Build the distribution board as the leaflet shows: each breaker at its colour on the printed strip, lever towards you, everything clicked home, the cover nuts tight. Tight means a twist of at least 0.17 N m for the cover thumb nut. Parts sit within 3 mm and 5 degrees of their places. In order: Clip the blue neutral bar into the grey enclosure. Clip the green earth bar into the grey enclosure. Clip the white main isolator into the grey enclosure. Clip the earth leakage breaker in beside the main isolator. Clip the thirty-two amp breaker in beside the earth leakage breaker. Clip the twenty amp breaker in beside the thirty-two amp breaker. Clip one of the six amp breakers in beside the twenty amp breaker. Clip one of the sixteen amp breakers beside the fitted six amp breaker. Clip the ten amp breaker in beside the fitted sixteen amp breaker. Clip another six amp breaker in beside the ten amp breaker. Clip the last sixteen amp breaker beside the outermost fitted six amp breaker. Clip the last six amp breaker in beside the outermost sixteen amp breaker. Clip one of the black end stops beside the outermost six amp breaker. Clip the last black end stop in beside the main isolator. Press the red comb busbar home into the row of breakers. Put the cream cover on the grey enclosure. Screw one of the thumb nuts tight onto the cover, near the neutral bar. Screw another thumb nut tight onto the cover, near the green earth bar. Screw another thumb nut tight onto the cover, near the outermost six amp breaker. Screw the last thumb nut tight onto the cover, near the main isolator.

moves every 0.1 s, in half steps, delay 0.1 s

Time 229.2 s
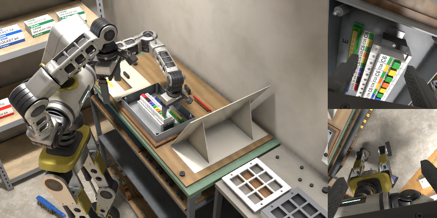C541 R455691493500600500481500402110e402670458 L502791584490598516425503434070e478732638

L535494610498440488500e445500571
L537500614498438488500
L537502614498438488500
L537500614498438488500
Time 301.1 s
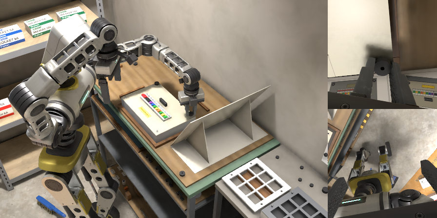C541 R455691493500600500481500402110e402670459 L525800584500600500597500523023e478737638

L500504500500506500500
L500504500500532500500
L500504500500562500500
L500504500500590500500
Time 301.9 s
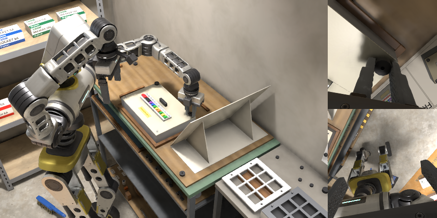C541 R455691493500600500481500402110e402670459 L525800584500600500581500441022e478737638

L500502500500618500500e502498498
L502502498500620500500
L502502498500620500500
L502502498500618500500e500498500
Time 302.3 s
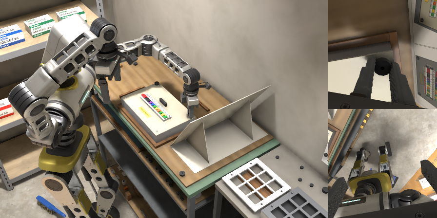C541 R455691493500600500481500402110e402670459 L525800584500600500505500400022e478738638

L502502498500618500500
L502502498500618500500
L502502498500618500500e500498500
L500502498500618500500
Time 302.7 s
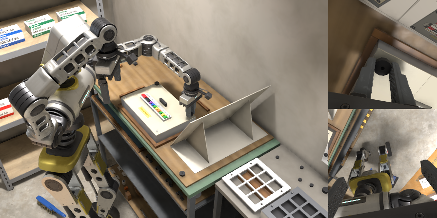C541 R455691494500600500481500402110e402670459 L525800585500600500426499433022e478738638

L500502498500618500500
L500502498500618500500e500498500
L500500496500618500500
L500500496500618500500
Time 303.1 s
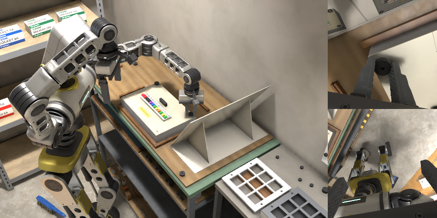C541 R455691494500600500481500402110e402670459 L525800585500600500401500516022e478737638

L500500498500618500500e498498502
L500500498500618500500
L500500498500618500500
L500500498500618500500e500500500
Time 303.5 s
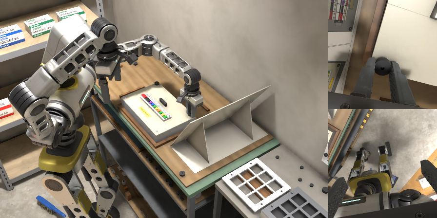C541 R455691493500600500481500402110e402670459 L525800584500600501450499586022e478737638

L500500498500616500500
L500500498500600500500
L498500498500574502510
L498500500500514502509e500498500
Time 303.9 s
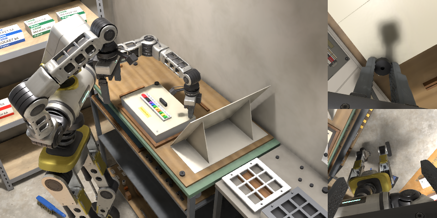C541 R455691493500600500481500402110e402670459 L525800584500600501530499595022e478738638

L500500500498454500500
L500500500500412498500
L500500500500392500500e502496498
L500500500500384500500
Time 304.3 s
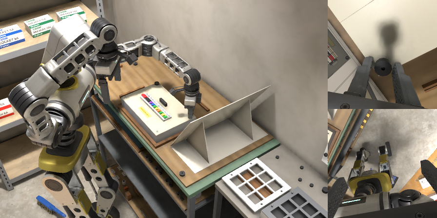C541 R455691493500600500481500402110e402670459 L525800584500600500508500600031e478738638

L500500500500382500500
L500500502500382500500e502498498
L500500500500382500500
L500500500500382500500
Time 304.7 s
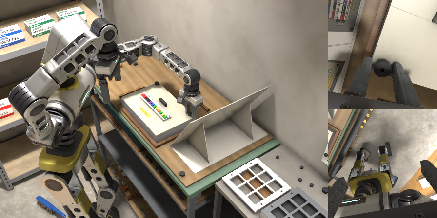C541 R455691493500600500481500402110e402669459 L525800584500600500429500570031e478737638

L500502500500382500500
L500500500500382500500e500496502
L500500500500382500500
L500498500500382500500
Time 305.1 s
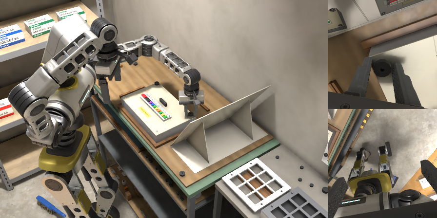C541 R455691493500600500481500402110e402670459 L525800584500600500401500489031e478738638

L500498500500382500500
L500500500500382500500e500496500
L500500500500382500500
L500500500500382500500
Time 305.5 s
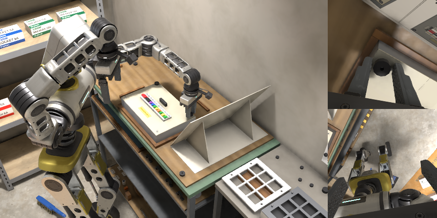C541 R455691494500600500481500402110e402670459 L525800584500600500446500416031e478738638

L500502500500382500500e500500500
L500500500500382500500
L500500500500382500500
L500500500500382500500e500498500
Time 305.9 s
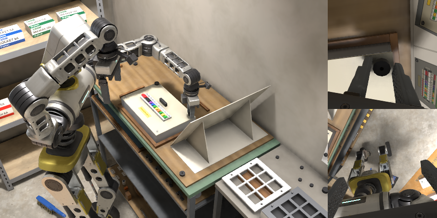C541 R455691493500600500481500402110e402670459 L525800584500600500532500405031e478738638

L500500500500382500500
L500500500500382498500
L500502500500386500500e502500498
L500500500500402500500
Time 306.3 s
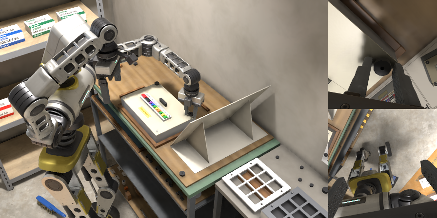C541 R455691493500600500481500402110e402670459 L525800584500600500594500465031e478738638

L500498500500422500500
L500500500500454500500
hold
hold
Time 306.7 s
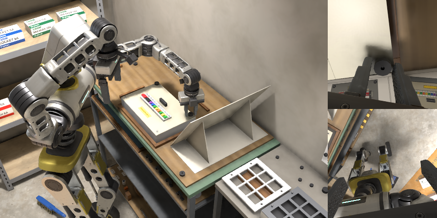C541 R455691493500600500481500402110e402670459 L525800584500600500598500522031e478738638

hold
L500500500500532498487
L500500500498566498500
L500500500498592500500e498496504
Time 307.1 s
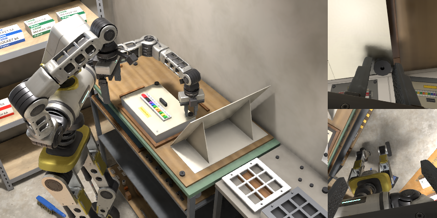C541 R455691493500600500481500402110e402670459 L525800584500600500599500513024e478738638

L500500500500608500500
L500500500500616500494
L500500500500618500500e500498500
L500500500500618500500
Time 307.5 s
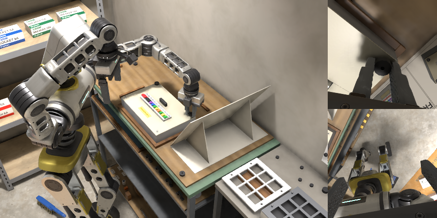C541 R455691493500600500481500402110e402670459 L525800584500600499580500441023e478738639

L502500500500618500500
L502500500500618500500
L502500498500618500500e500494500
L502500498500618500500
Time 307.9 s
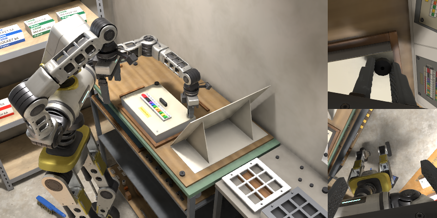C541 R455691493500600500481500402110e402670459 L525800584500600499505499400023e478738638

L502500498500618500500
L502500498500618498500
L502500498500618498500e500498500
L502500498500620500500
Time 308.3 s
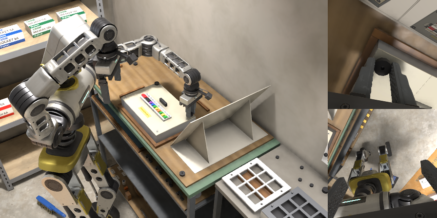C541 R455691494500600500481500402110e402670459 L525800585499600500426499433023e478738638

L500500496500620500500
L500500496500618500500e500494500
L500500496500618500500
L500498496500618500500
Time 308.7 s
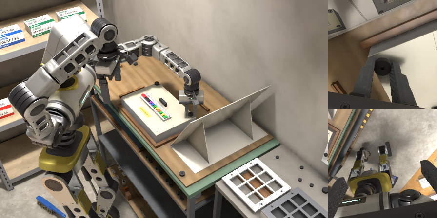C541 R455691494500600500481500402110e402670459 L525800585500600501401499516023e478737638

L500498496500618500500
L498498496500618500500e502496498
L498498498500618500500
L498498498500618502500
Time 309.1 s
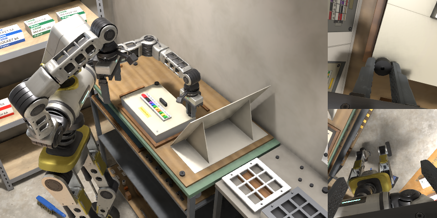C541 R455691494500600500481500402110e402670459 L525800584500600501450500587023e478737638

L498498498500616502500
L498498498500600500500e502496498
L498498498500574500510
L498498498500514500508
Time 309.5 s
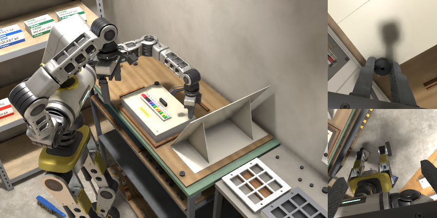C541 R455691493500600500481500402110e402670459 L525800584500600500530500595023e478738638

L498500500500454500500
L500502502500412500500
L500500502500392500500e502496498
L500500500500384500500
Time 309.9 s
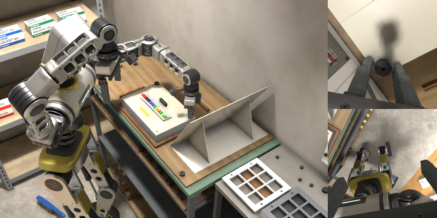C541 R455691493500600500481500402110e402670459 L525800584500600500509500600031e478738638

L500500498500382500500
L500502500500382500500
L502500500500382500500e500498500
L500500502500382500500
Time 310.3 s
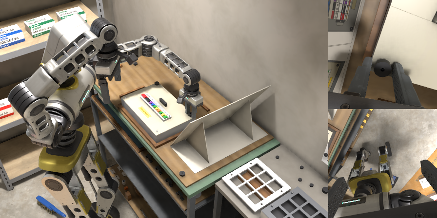C541 R455691493500600500481500402110e402669458 L525800584500600500429500570031e478738638

L500498500500382500500
L500500500500382500500e502496498
L500500500500382500500
L500500500500382500500
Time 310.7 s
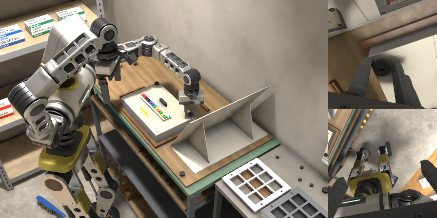C541 R455691493500600500481500402110e402669459 L525800584499600500401499489031e478738638

L500500500500382500500
Re500502500 L500500500500382500500e500496500
L500500500500382500500
L500500500500382500500
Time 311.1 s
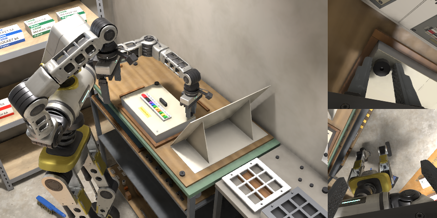C541 R455691493500600500481500402110e402670459 L525800584500600500446500416031e478738638

L500500500500382500500
L500500500500382500500e502496498
L500500500500382500500
L500500500500382500500
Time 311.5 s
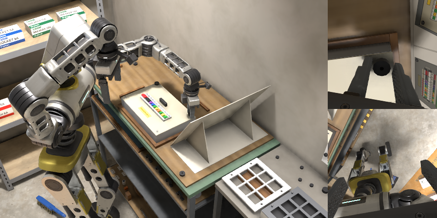C541 R455691494500600500481500402110e402670459 L525800584500600500531500405031e478738638

L500500500500382500500
L500500500500382500500e498496504
L500500500500386500500
L500498500500402500500
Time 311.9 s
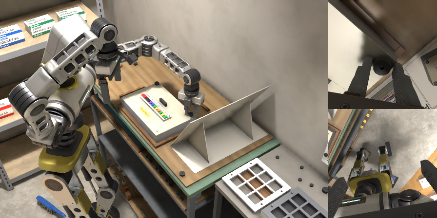C541 R455691493500600500481500402110e402670459 L525800584500600500594500465031e478738638

L500500500500422500500
L500502500500454500500
L500500500
hold
